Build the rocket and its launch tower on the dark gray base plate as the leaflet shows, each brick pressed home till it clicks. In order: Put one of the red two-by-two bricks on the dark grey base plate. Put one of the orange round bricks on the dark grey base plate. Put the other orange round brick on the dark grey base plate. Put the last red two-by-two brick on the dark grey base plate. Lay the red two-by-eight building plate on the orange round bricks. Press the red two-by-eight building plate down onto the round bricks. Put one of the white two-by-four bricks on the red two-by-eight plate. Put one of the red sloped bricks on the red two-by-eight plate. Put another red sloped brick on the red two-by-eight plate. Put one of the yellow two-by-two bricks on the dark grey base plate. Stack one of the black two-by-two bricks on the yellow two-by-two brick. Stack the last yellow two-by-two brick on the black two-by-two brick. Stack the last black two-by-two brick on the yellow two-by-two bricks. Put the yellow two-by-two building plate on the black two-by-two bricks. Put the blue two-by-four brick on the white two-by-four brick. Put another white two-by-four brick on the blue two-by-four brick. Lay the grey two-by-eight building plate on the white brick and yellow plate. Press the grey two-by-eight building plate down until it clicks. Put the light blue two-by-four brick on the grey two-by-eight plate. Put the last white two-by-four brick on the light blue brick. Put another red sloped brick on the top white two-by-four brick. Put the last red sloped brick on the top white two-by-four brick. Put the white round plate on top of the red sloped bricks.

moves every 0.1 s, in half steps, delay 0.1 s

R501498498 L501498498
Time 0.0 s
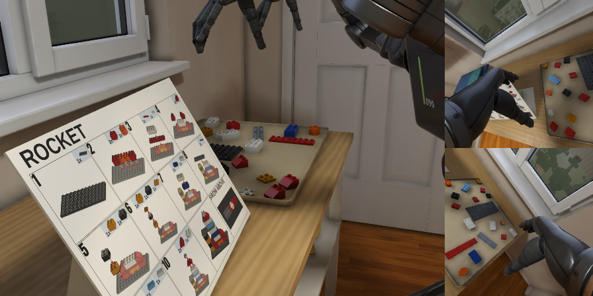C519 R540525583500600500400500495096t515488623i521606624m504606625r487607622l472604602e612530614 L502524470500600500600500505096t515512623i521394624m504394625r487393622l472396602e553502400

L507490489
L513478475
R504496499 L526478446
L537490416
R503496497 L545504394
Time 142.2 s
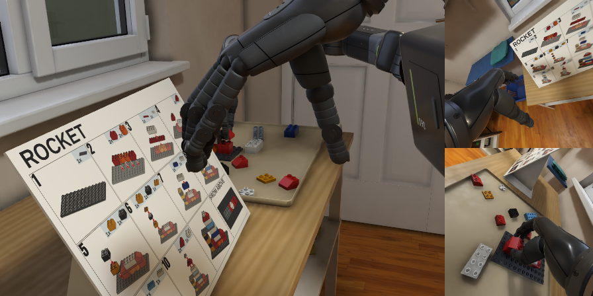C519 R499587531500600499462499408025t515527624i524567625m507567625r490543556l478542551e580532571 L507534341500600500599500489096t515512623i521394624m504394625r487393622l472396602e580534301

hold
hold
R500500500
hold
hold
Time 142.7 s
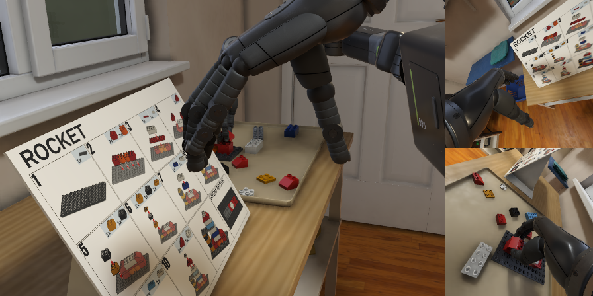C519 R499588531500600499462499407025t515527624i524568625m507567625r490543556l478542551e580532571 L507534341500600500599500489096t515512623i521394624m504394625r487393622l472396602e580534301

hold
R494504505498498501500
R488510508497496503500
R491512508t502531488
R501510502
R505500496
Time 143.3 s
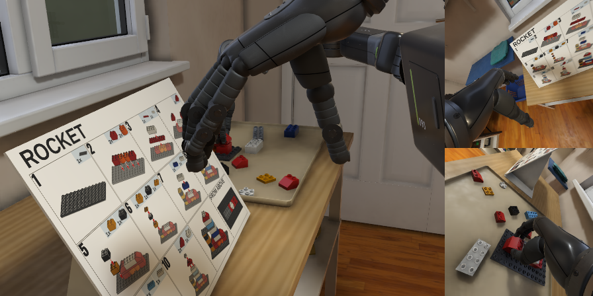C519 R498590532499600498464498407025t515527624i524567625m507567625r490543556l478542551e579533570 L507534341500600500599500489096t515512623i521394624m504394625r487393622l472396602e580534301

R504494492
R503494497502500499500
R503498503
R504506505
R506514500
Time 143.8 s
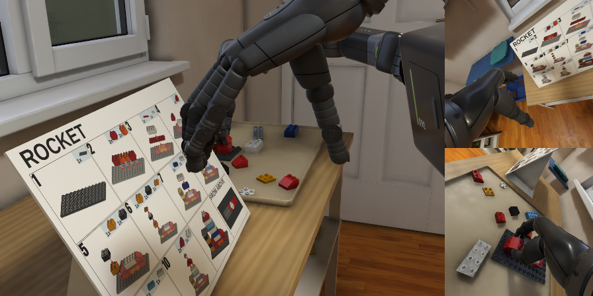C519 R498590531499600499464498407025t515527624i524567625m507567625r490543556l478542551e579533571 L507534341500600500599500489096t515512623i521394624m504394625r487393622l472396602e580534301

R507518499
R507522499
R507522499
hold
R506510500
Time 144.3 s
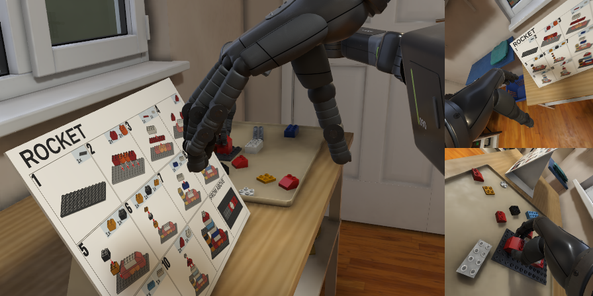C519 R498591531498600498464498407025t514526624i524566625m507567625r490543556l478542551e579533571 L507534341500600500599500489096t515512623i521394624m504394625r487393622l472396602e580534301

R504502502
R504500502t505533488
R504500502
hold
hold
hold
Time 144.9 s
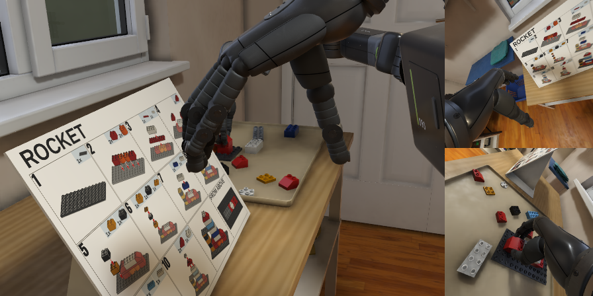C519 R498590531499600499464498407025t514526624i524567625m507567625r490543556l478542551e579533571 L507534341500600500599500489096t515512623i521394624m504394625r487393622l472396602e580534301

R503500500t502517495i499492498m499492497
R503498500t500500499i500499500m500499500
Rt500499500i500501500m500501500
R503496500t500499500i500502500m500502500
Rt500499500i500502500m500502500
R501490502t500498500i500503500m500503500
R501474502t501492500i500507500m500507500r500498504l501498502
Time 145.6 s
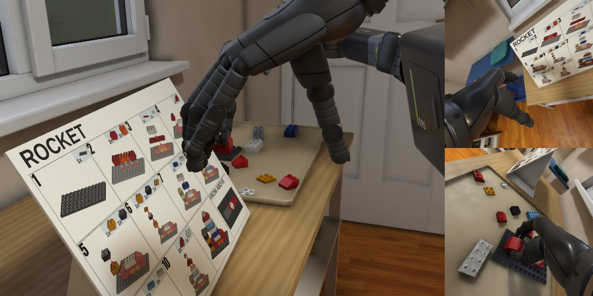C519 R499590531499600499464498407031t514523624i524569625m506569625r490543556l478542551e579533571 L507534341500600500599500489096t515512623i521394624m504394625r487393622l472396602e580534301

R503456495500496500500t501494500m500506500r500499503l500499503e499482498
R512456471500476500500t501497500i500504500r500498507l501498505
R523468444501452502500r500500504l500499504
R532490429503436500500r500500504
R532502426502430499500r500500502l500500502
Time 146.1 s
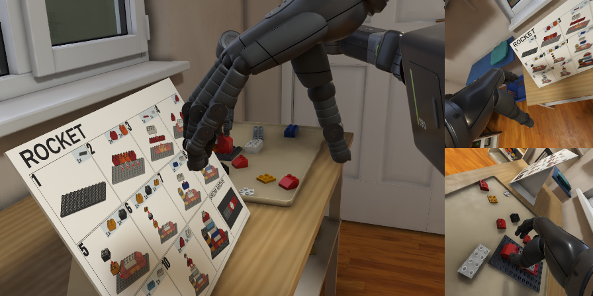C519 R500583527499600499477499403043t515517624i524576625m507576625r490541562l478540556e577530570 L507533341500600500599500489096t515512623i521394624m504394625r487393622l472396602e580534301

R531508432502432499500r500500502e445494476
R530512436500438500500l501500502e451494476
R524520451500454500500r500499501
R515526469500472500500r500499501
R508522488500488500500r500499501
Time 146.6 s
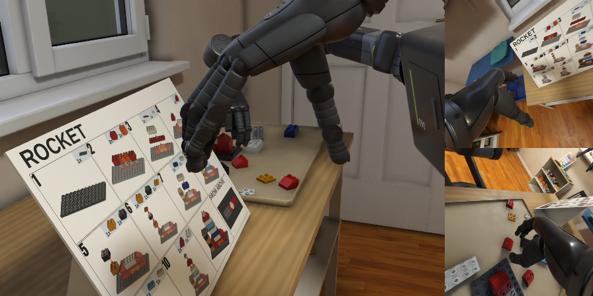C519 R507585511500600500528500404043t515518624i524576625m507576625r490541565l479539559e566530565 L507534341500600500599500489096t515512623i521394624m504394625r487393622l472396602e580534301

R503512497
hold
hold
hold
R500506500
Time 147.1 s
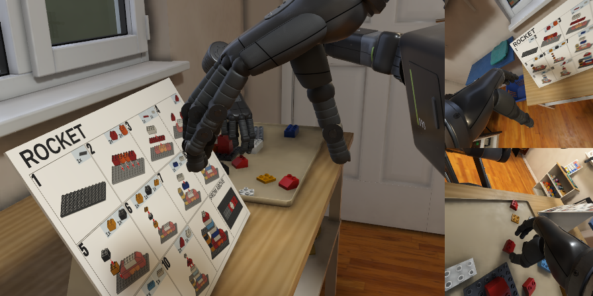C519 R508589509500600500533500406043t515518624i524576625m507576625r490540566l479539559e565531564 L507534341500600500599500489096t515512623i521394624m504394625r487393622l472396602e580534301

R500514500
R500526500
R500532500499500498500
R502534499
R502530499t500502500i500498500m500498500
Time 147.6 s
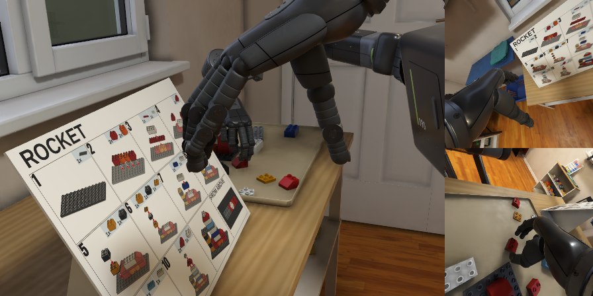C519 R507594509500600499533499406043t515518624i524576625m507576625r490540566l479539559e564533564 L507534341500600500599500489096t515512623i521394624m504394625r487393622l472396602e580534301

R503522500t500505500i500495500m500495500
R501514502
R501506502t500504500i500495500m500495500
Rt500503500i500495500m500495500
R502500499t500503500m500495500
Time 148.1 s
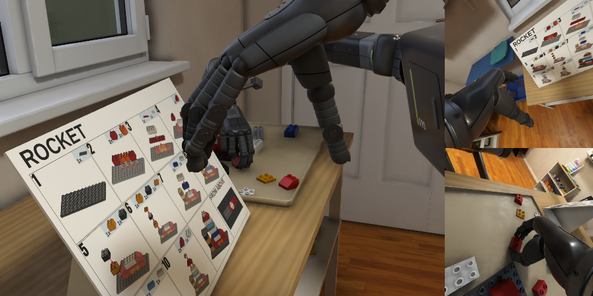C519 R507598509501600499533499406032t515523624i524570625m506570625r490540566l479539559e563535564 L507534341500600500599500489096t515512623i521394624m504394625r487393622l472396602e580534301

Rt500504500i500495500m500495500
Rt500501500i499500500m500499500
R501496502t501513497i499495499m499495498r500500499l500500499
R500478503500502500500t502526492i498489496m499489495r500500497l500500497e503486500
R495454510500506500500t503533488i498484495m499485494e503474500
R477428525501514502500m500485494r500500497e507472502
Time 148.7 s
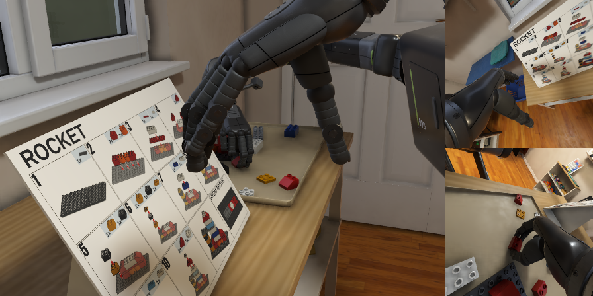C519 R507598509501600499533499406027t516525624i524567625m506567625r490540564l479539558e563534564 L507534341500600500599500489096t515512623i521394624m504394625r487393622l472396602e580534301

R457418545500524500500t503532488i498483495m500484494r500500497l501501498e503478500
R438420563500534500500m499484493l501501498e496476495
R429426571500540500500r500500497l501501498
R424432574501544502500l500500498
R423438576501546502500r500501497l500500498
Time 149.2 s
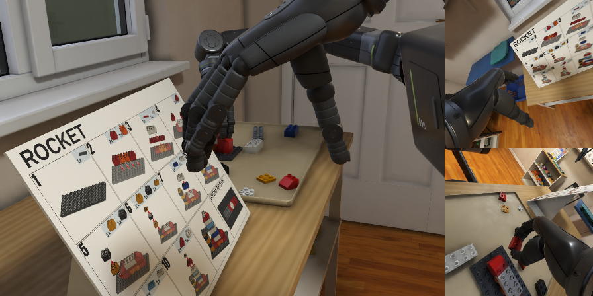C519 R496580520500600499513499401025t515526624i524566625m506566625r490540560l479540554e563528563 L507533341500600500599500489096t515512623i521394624m504394625r487393622l472396602e580534301

R421454580500546500500
R421480577500544500500l500501498
R439528562500540500500e473512484
R460568539501534502500i498483494r499501499e489522496
R484580519503524500500e501524504
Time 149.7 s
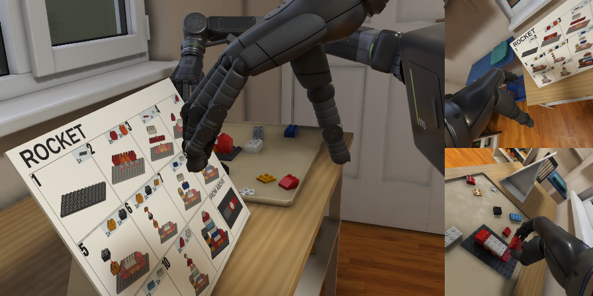C519 R478573537500600499477499403025t515526624i524566625m505566625r490541557l479541551e557527559 L507534341500600500599500489096t515512623i521394624m504394625r487393622l472396602e580534301

R496566508501514502500
R501540502501506502500r500502499
R503522500
R502508499501500502500
R502502499
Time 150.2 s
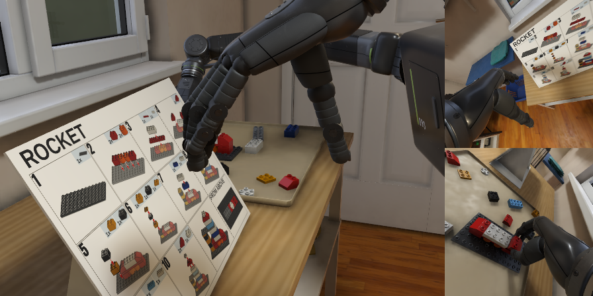C519 R476587540500600500465500406025t515526624i524566625m505566625r490543556l478541551e557532560 L507533341500600500599500489096t515512623i521394624m504394625r487393622l472396602e580534301

R502500499
hold
hold
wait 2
R507504499496498498500
R510510497493498498500
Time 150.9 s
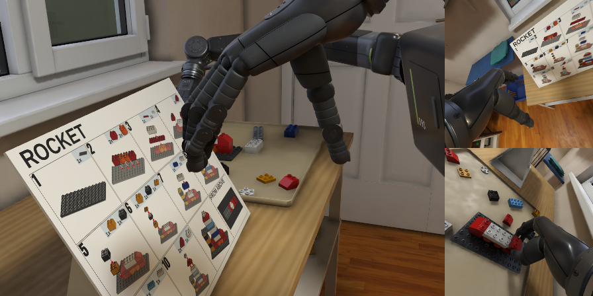C519 R476588540500600500465500406025t515526624i524566625m505566625r490543556l478541551e557532560 L507534341500600500599500489096t515512623i521394624m504394625r487393622l472396602e580534301

R507514496
R502512499500500500500
R500500503t502532488
R501494507
R502494506
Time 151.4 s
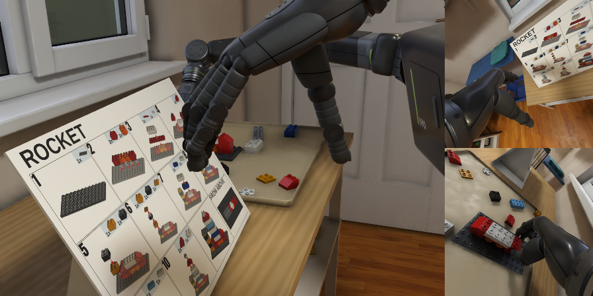C519 R477590539501600498466498406025t515525624i524566625m505566625r490543556l478541551e557533560 L507534341500600500599500489096t515512623i521394624m504394625r487393622l472396602e580534301

R502498499
R502506496
R500512497
R502518499
R502520499
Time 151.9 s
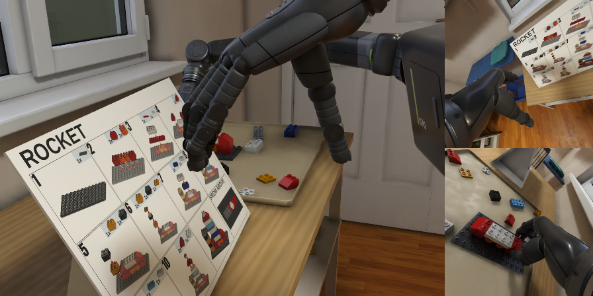C519 R477590539500600498466498406025t514525624i524565625m505566625r490543556l478541551e557534560 L507533341500600500599500489096t515512623i521394624m504394625r487393622l472396602e580534301

R503522500
R503520500m500485495
R503510500
R501500502
R501500502
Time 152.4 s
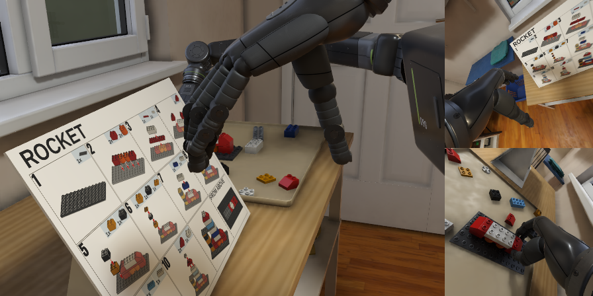C519 R477591539500600498466498406025t514525624i524565625m506566625r490543556l478541551e557534560 L507534341500600500599500489096t515512623i521394624m504394625r487393622l472396602e580534301

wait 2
R503500500
hold
Rt501517495i499492498m500492497
R503498500t500501500i500499500m500499500
Rt500499500i500501500m500501500
Rt500499500i500502500m500502500
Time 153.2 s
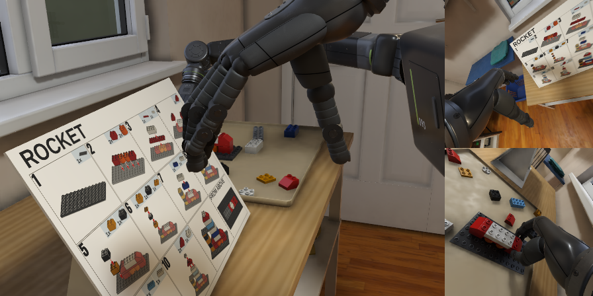C519 R477590539500600498466498406028t514523624i524566625m506566625r490543556l478541551e557534560 L507534341500600500599500489096t515512623i521394624m504394625r487393622l472396602e580534301

R501496502t500499500i500502500m500502500
Rt500498500i500503500m500503500
R500480500t500493500i500508500m500508500r500498503l500500502
R501456502t501495500m500507500r500499503l500499503e502478499
R506442526500506500500t501497500r500498506l501498506e511472504
R517452570500516500500e522478513
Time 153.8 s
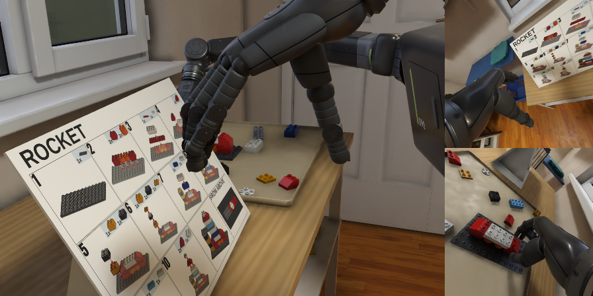C519 R477587540500600498466498406042t514517624i524574625m506575625r490542558l478541553e557533560 L507534341500600500599500489096t515512623i521394624m504394625r487393622l472396602e580534301

R525474607501526502500l500500503
R529488627503534500500t500501500r500500502l500500502
R528498626503534500500r500500502l500500502
R525506620503532500500r500500502
R522518594503524500500r500500502
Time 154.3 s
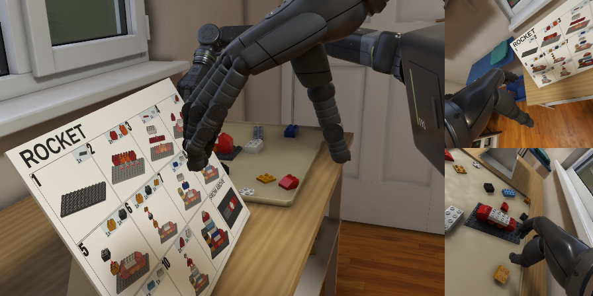C519 R481581562500600499448499415043t515518624i524576625m506576625r490541564l479539558e565531564 L507533341500600500599500489096t515512623i521394624m504394625r487393622l472396602e580534301

R513532559503516500500
R506534526500508500500r500499501e502510499
R504522507500504500500
R501508502
hold
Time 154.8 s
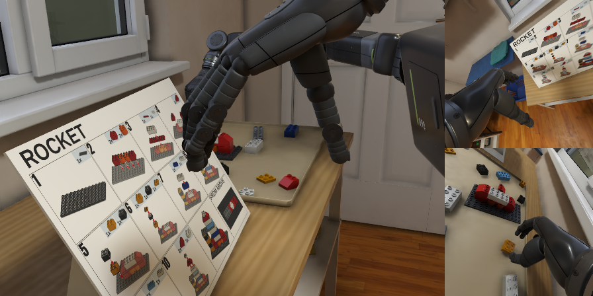C519 R484587576500600499437499422043t515518624i524576625m506576625r490540566l479539559e566534565 L507534341500600500599500489096t515512623i521394624m504394625r487393622l472396602e580534301

R502498499
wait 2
R500504497
R500514497
R499526496
R500530497
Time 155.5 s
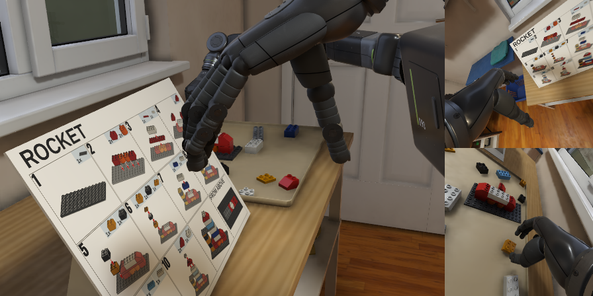C519 R484589576500600500437500422043t515518624i524576625m506576625r490540566l479539559e566534565 L507533341500600500599500489096t515512623i521394624m504394625r487393622l472396602e580534301

R502530499
R503528500t500503500i500498500m500497500
R502520499t500505500i500495500m500495500
R502512499m500495500
R502504499t500504500i500495500m500495500
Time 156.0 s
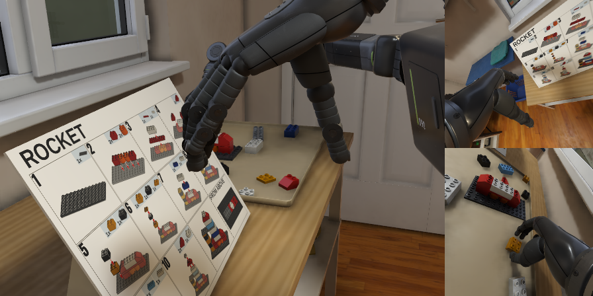C519 R484596575500600500437500422038t515520624i524574625m506573625r490540566l479539559e565537565 L507533341500600500599500489096t515512623i521394624m504394625r487393622l472396602e580534301

R502502499t500504500i500496500m500495500
Rt500504500i500496500m500495500
Rt500499500i500495500m500499500
R503500500502500499500t500501500i499500500m500499500
R503496500t501514497i499495499m500493498r500500499l500500499
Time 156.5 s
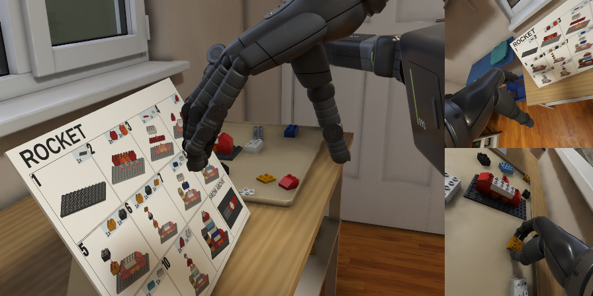C519 R484597575500600500437500422029t515523625i524568625m506568626r490540566l479539559e565538565 L507533341500600500599500489096t515512623i521394624m504394625r487393622l472396602e580534301

R503478500t502527492i498490497m499488495r500500497l500500497
R502452499500498500500t503534487i498484495m499484493l501500497
R502416499498496501500m499483493r500500497
R502392499500492500500i498483495m500482493r500500497l501501498e492452491
R502378499500490500500l500500498
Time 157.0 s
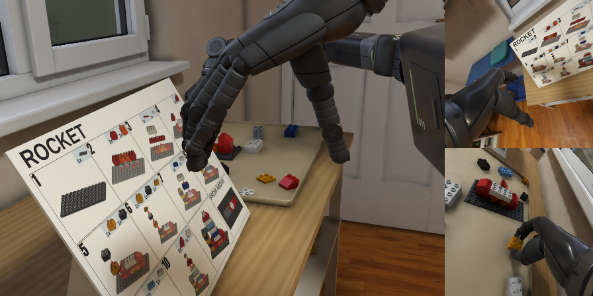C519 R484590575500600500438500421025t515527624i523567625m506567625r490540563l479539556e566535565 L507534341500600500599500489096t515512623i521394624m504394625r487393622l472396602e580534301

R500376497500488500500r500500497l500500498
R495380488500488500500l500500498
R488386471500486500500r500501497l500501498
R475414443500484500500
R463446416500484500500
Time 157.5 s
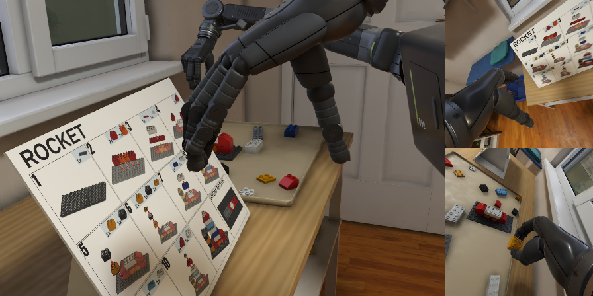C519 R483562573500600500446500416025t515527624i524567625m507567626r490540559l479540553e560524560 L507533341500600500599500489096t515512623i521394624m504394625r487393622l472396602e580534301

R453484398502484499500m498482492r500501499l500501499e467486470
R451512395500484500500e467498473
R456544404500486500500e469512479
R462570417498486501500r499501499l500500499e472524482
R474592441498486501500e477538488
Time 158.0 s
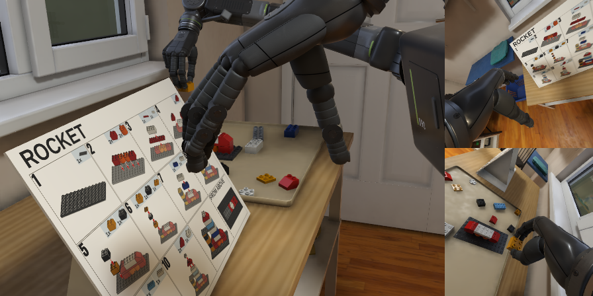C519 R472559551500600500457500410025t515527624i523567625m506567625r490541557l478542552e552521554 L507534341500600500599500489096t515512623i521394624m504394625r487393622l472396602e580534301

R485604463498486501500
R496612483500490500500
R499606493500492500500
R502584499500494500500
R501562502498496501500
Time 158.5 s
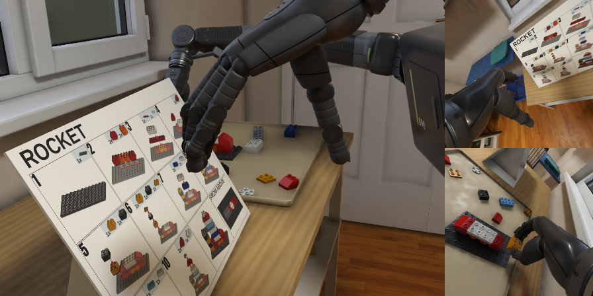C519 R468583542500600500466500406025t515527624i523567625m506567625r490542556l478541551e548532552 L507534341500600500599500489096t515512623i521394624m504394625r487393622l472396602e580534301

R501538502
R503520500
R502506499
hold
hold
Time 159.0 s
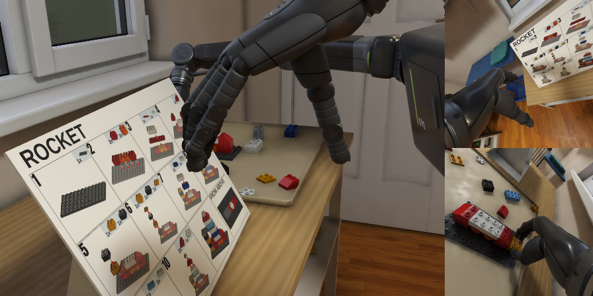C519 R468593543500600500468500405025t515527624i523567625m506567625r490542556l478541551e547537551 L507534341500600500599500489096t515512623i521394624m504394625r487393622l472396602e580534301

hold
R503498500
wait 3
R507504499499498498500
R512510498497496500500
R510514497e500502503
R502510499
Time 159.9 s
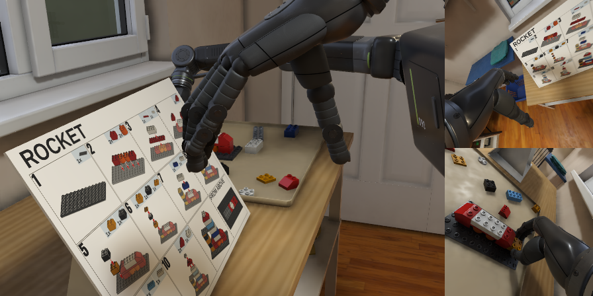C519 R469594542500600499469499405025t515526624i523567625m506567625r490542556l478541551e547538551 L507534341500600500599500489096t515512623i521394624m504394625r487393622l472396602e580534301

R501502504
R502496509
R502498506
R502500499
R502508496
